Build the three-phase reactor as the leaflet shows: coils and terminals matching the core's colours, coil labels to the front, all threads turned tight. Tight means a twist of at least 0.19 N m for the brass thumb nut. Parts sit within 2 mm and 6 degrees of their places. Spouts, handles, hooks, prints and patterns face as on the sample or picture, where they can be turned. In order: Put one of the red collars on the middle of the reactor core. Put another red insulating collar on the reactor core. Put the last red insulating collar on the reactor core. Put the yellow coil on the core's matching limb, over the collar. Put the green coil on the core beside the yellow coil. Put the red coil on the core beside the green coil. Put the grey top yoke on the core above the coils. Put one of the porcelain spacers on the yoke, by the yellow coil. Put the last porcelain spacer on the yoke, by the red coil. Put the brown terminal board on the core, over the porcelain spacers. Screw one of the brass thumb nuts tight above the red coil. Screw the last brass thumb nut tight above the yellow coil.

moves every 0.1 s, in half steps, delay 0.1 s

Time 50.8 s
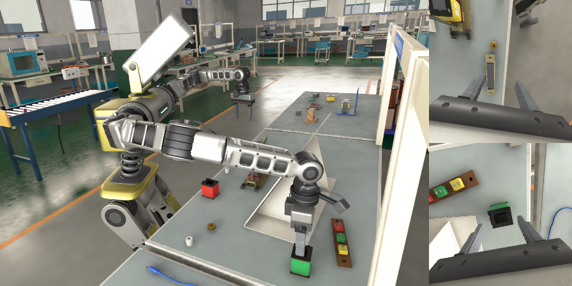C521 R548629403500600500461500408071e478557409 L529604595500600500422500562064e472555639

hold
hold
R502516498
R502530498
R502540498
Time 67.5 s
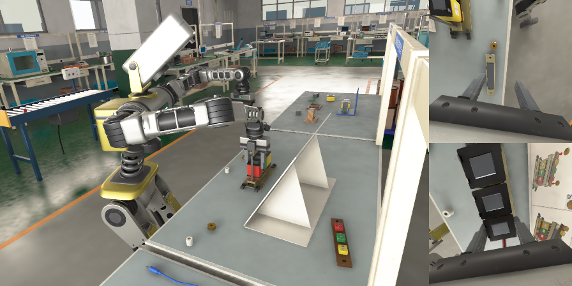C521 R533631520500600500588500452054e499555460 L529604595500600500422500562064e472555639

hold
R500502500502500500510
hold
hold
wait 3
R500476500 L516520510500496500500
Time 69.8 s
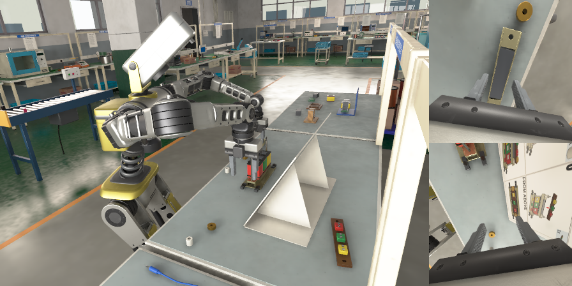C521 R516612463500600501588500452064e472542407 L546639606500600500411500546052e484559632

R469484398498500502500
R471484398
R471486400
R469486400
R469486400
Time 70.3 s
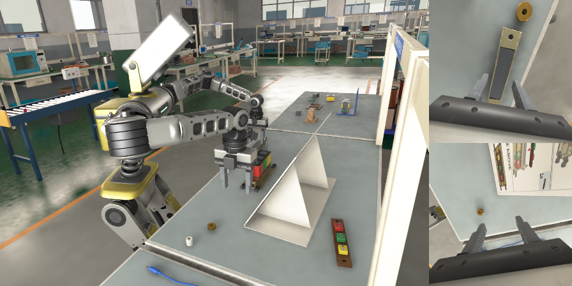C521 R508608436500600501588500452064e450547393 L546639606500600500411500546052e484559632

R471484402498500500500
R478488420
R484492442
R492496470
R498498490
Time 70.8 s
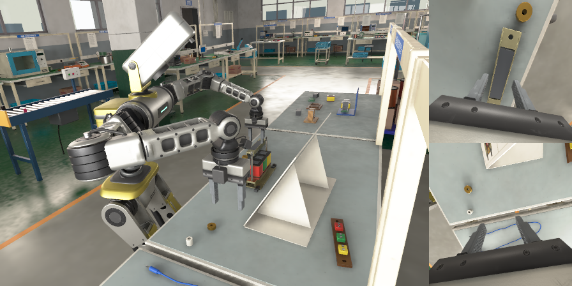C521 R502604414500600500588500452064e434554388 L546639606500600500411500546052e484559632

hold
hold
L500510500
L500520500
L500526500
L500524500
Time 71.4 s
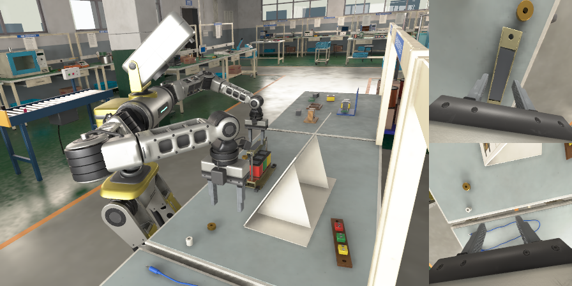C521 R501604412500600500588500452064e434554388 L546641606500600500411500546052e485560632

L500522500
L500516500
L500510500
hold
hold
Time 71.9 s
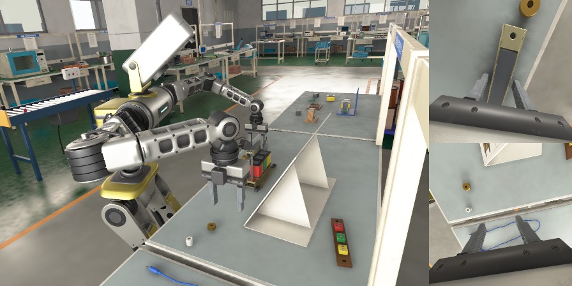C521 R501604412500600500588500452064e434554388 L546646606500600500411500546052e486561631

hold
L500500500500500500473
hold
hold
hold
hold
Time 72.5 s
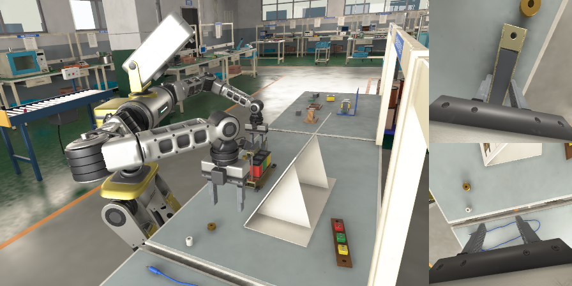C521 R501604412500600500588500452064e434554388 L546646606500600500411500546036e486561631

hold
L500472496
L500440490
L502408468
L498390446
R498500498 L496400422
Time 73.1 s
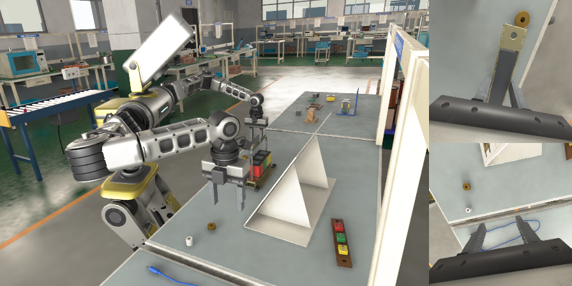C521 R501604413500600500588500452064e434554388 L546635602499600500411499546036e484559632

L493418408e524466478
L491434398e532466470
Re498492502 L491438396500502498500e536464464
L489442394e538466458
L489444396e540468452
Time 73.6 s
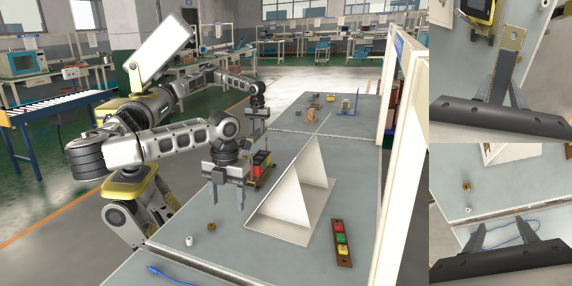C521 R501604412500600500588500452064e434554388 L544617577500600501411500547036e490551626

L491444396e540466446
L491442396498502500500e540466440
L489442396e536466436
L489448398e534468432
L489464398e534474426
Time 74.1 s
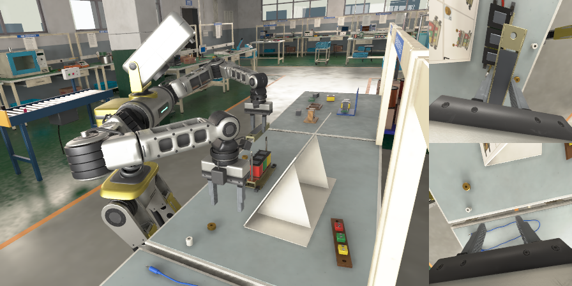C521 R501604412500600500588500452064e434553388 L541604549500600500412500547036e501542611

L491484406e532484428
L492518432e524500448
L496538462e518514468
L498540488e510516488
L500524498e506510494
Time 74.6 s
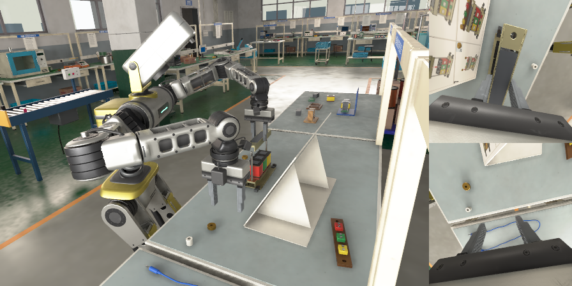C521 R501604412500600500588500452064e433553388 L539607531500600500412500547036e508541596

L500510500e502506500
L498502500e500500500
L498498500
hold
hold
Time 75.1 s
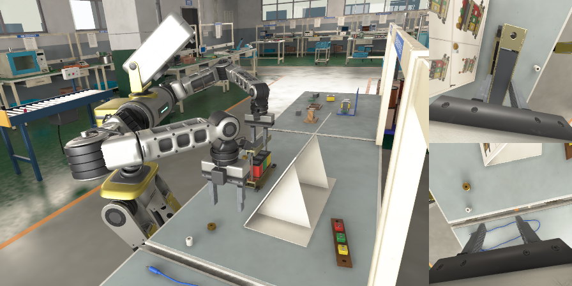C521 R501604412500600500588500452064e433553388 L539611531500600500412500547036e509543595

L498496500
L498500500500502500500
L498502500
L500502500
L500502500
L500504500
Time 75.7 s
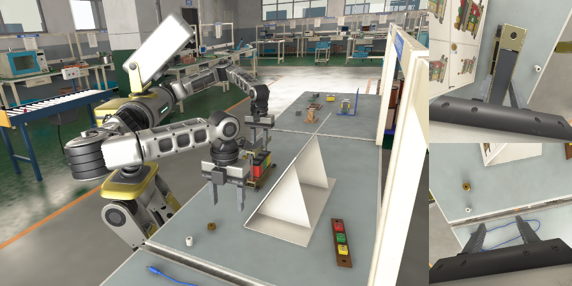C521 R501604412500600500588500452064e433553388 L539613531500600500412500548036e510543595

L498508500
L498512500
L498522500
L498530500
L498524500
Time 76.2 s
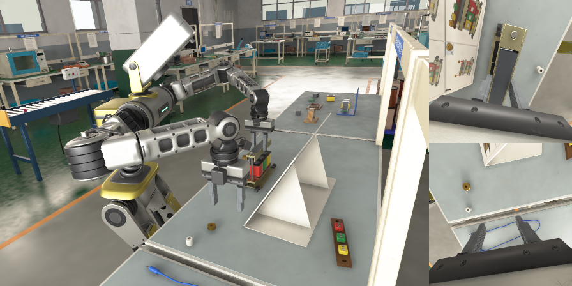C521 R501604412500600500588500452064e433553388 L539618531500600500412500548036e510546595

L500512500
L500502500
L500498500
hold
hold
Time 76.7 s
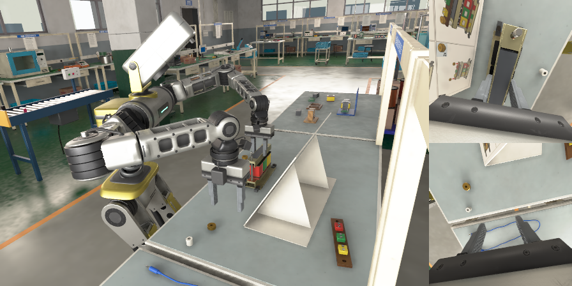C521 R501604412500600500588500452064e433553388 L539623531500600500412500548036e511548594

L500492500
hold
hold
hold
L498500500500500500510
L498500500500500500509
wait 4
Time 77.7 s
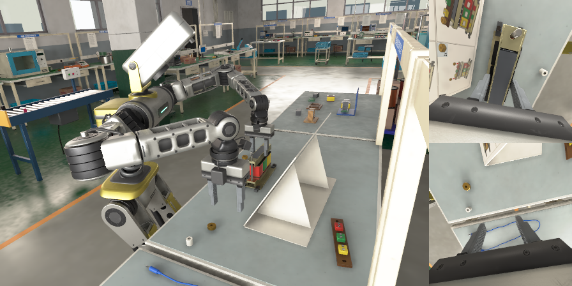C521 R501604412500600500588500452064e433553388 L539623531500600500412500548045e511548595

L498476500
L494452502
L472450512500504500500
L446470522500508500500
L424498532500514500500e474486550
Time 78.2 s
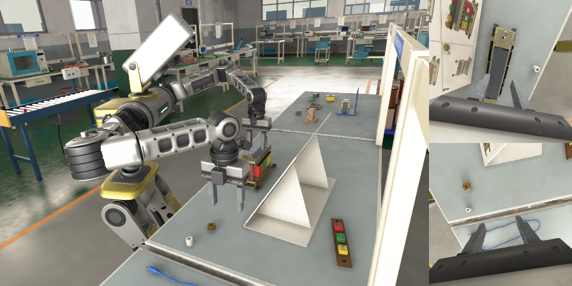C521 R501604412500600500588500452064e433553388 L535615533500600500413500550045e509545597

L412522538500518500491
L408540539500520500500
L412548536500520500500
L424564532502520502500
L438574526502518502500
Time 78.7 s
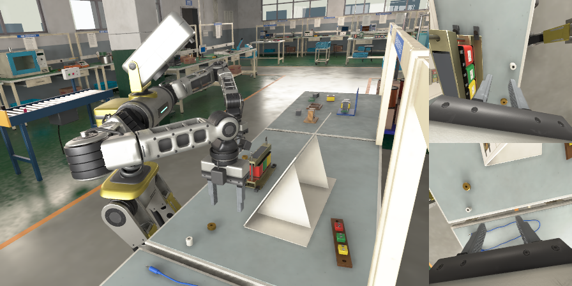C521 R501604412500600500588500452064e433553388 L513623542501600500423501564036e503546610

L460572516500512502500e504530504
L480560508
L492542504
L498526502
L500514500
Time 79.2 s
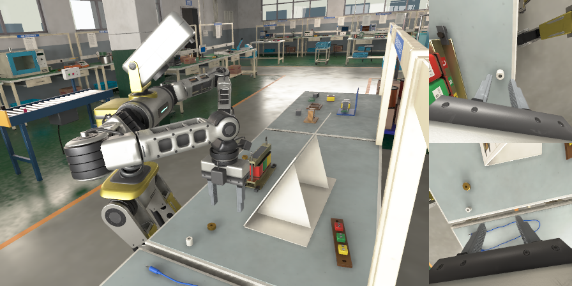C521 R501604412500600500588500452064e433553388 L505639546500600500428500569036e504554611

L500510500
hold
hold
hold
L502508500
L502518500
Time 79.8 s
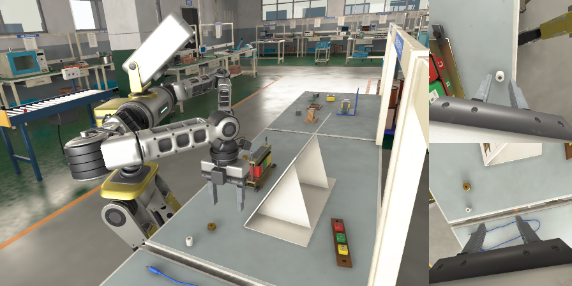C521 R501604412500600500588500452064e433553388 L505640545500600500428500569036e504555611

L500526500
L500526500
L500520500
L500514500
L500510500
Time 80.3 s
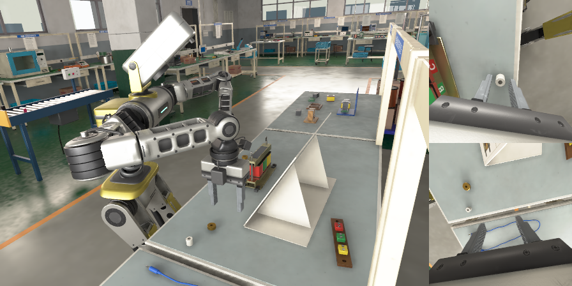C521 R501604412500600500588500452064e433553388 L505646546500600500427500569036e505559610

hold
hold
hold
L500500500500500500473
hold
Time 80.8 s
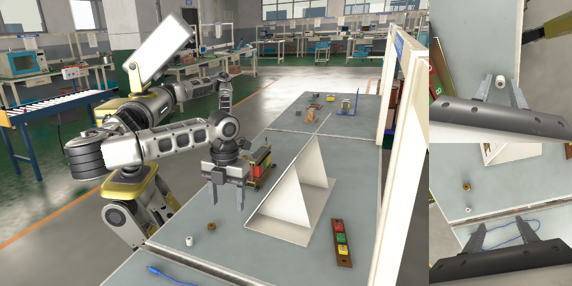C521 R501604412500600500588500452064e433553388 L505647546500600500428500569036e506559610

hold
hold
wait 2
L510474500
L524448502e490462512
L548430506
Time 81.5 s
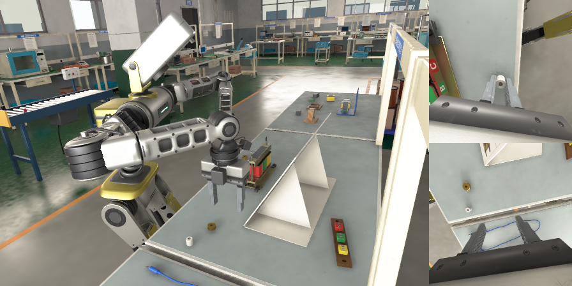C521 R501604412500600500588500452064e433553388 L507644546500600500428500569019e505558610

L570424508
L580422510
L582424508
L582426508
L584426508
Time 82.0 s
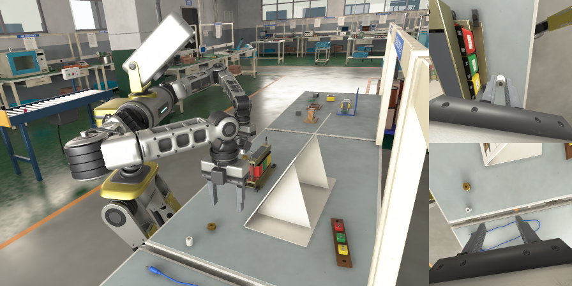C521 R501604412500600500588500452064e433553388 L526624548500600500427500569019e502549613

L584424510
L580426510e506472478
L570442508
L558460506
L536486504
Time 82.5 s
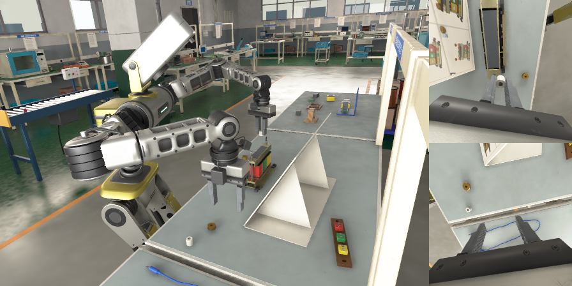C521 R501604412500600500588500452064e433553388 L546606550499600500428500569019e503543608

L518506502
L506514500
L502512500
hold
hold
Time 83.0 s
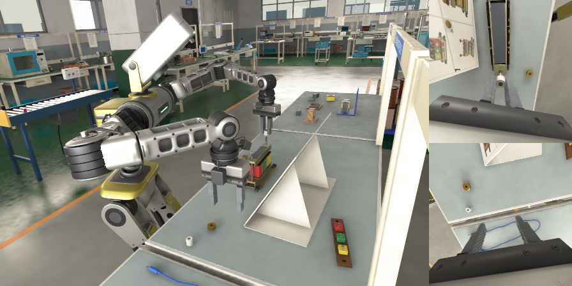C521 R501604412500600500588500452064e433553388 L550607550500600500428500569019e505544606

hold
L500504500500500498500
L500506498
L500508500
L500508500
L500510500
